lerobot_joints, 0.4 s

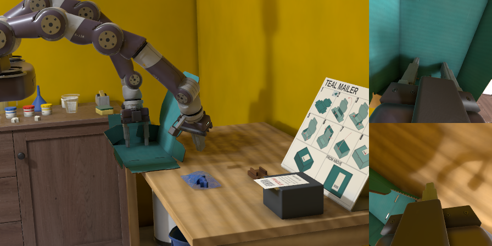R joints 12 78 17 39 43 43 -84, 648 -205 834, 28 40 -87, 67 -73 -12, 0. L joints -13 58 33 66 23 22 -97, 490 62 797, 0 -16 -99, -100 -1 0, 57. Torso joints 785. Base. Camera 133 -2035 1322, 24 95 -21, 97 -25 -4
{"right_j1.pos": 12.2, "right_j2.pos": 78.1, "right_j3.pos": 16.9, "right_j4.pos": 38.7, "right_j5.pos": 42.7, "right_j6.pos": 42.5, "right_j7.pos": -84.2, "right_grip.pos": 0, "left_j1.pos": -13.0, "left_j2.pos": 58.1, "left_j3.pos": 32.6, "left_j4.pos": 65.8, "left_j5.pos": 22.8, "left_j6.pos": 22.4, "left_j7.pos": -97.3, "left_grip.pos": 61, "t1.pos": 784.5, "forward.pos": 0.0, "left.pos": 0.0, "turn_left.pos": 0.0}

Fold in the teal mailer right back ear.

{"right_j1.pos": 9.1, "right_j2.pos": 67.1, "right_j3.pos": 31.0, "right_j4.pos": 46.6, "right_j5.pos": 54.4, "right_j6.pos": 33.0, "right_j7.pos": -95.3, "right_grip.pos": 0, "left_j1.pos": -12.8, "left_j2.pos": 59.6, "left_j3.pos": 32.9, "left_j4.pos": 64.5, "left_j5.pos": 24.0, "left_j6.pos": 21.8, "left_j7.pos": -98.4, "left_grip.pos": 61, "t1.pos": 783.6, "forward.pos": 0.0, "left.pos": 0.0, "turn_left.pos": 0.0}
